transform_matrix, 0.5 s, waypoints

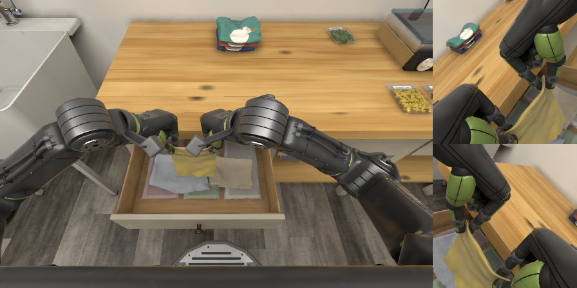R 380 15 903, -2 11 -99, 88 46 4, 0, tips 15 36 125, 16 52 126, 7 45 63, -10 43 56, -22 42 51. L 379 108 903, -1 -13 -99, -89 46 -5, 0, tips 16 -37 125, 17 -53 126, 6 -45 63, -10 -43 56, -22 -42 51. Base. Head 0 56. Camera 104 0 1328, 55 0 -83, 0 -100 0
right matrix: -0.465 0.885 -0.019 0.380 0.878 0.464 0.114 0.015 0.110 0.037 -0.993 0.903; gripper: 0.000; thumb: 0.015 0.036 0.125; index: 0.016 0.052 0.126; middle: 0.007 0.045 0.063; ring: -0.010 0.043 0.056; little: -0.022 0.042 0.051
left matrix: -0.459 -0.889 -0.013 0.379 -0.881 0.456 -0.126 0.108 0.118 -0.046 -0.992 0.903; gripper: 0.000; thumb: 0.016 -0.037 0.125; index: 0.017 -0.053 0.126; middle: 0.006 -0.045 0.063; ring: -0.010 -0.043 0.056; little: -0.022 -0.042 0.051
base: 0.000 0.000 0.000
head: -0.001 0.977

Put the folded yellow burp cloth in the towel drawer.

right matrix: -0.467 0.884 -0.019 0.380 0.877 0.466 0.115 0.015 0.110 0.037 -0.993 0.868; thumb: 0.017 0.056 0.117; index: 0.020 0.032 0.117; little: -0.021 0.041 0.051
left matrix: -0.459 -0.888 -0.015 0.380 -0.881 0.457 -0.126 0.109 0.119 -0.044 -0.992 0.869; thumb: 0.017 -0.059 0.117; index: 0.020 -0.031 0.117; middle: 0.006 -0.044 0.063
head: 0.000 0.977
